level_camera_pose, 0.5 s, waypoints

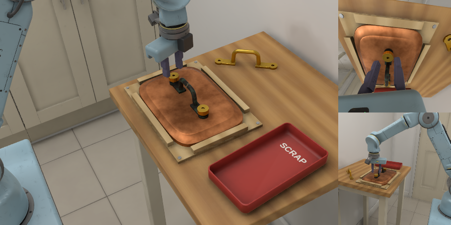R -34 635 878, 0 100 0, 70 0 71, 33. Camera 709, -6 67 74, 100 8 0
R492659469500600500570500571033

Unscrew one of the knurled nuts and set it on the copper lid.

R493659465500600500594499467033
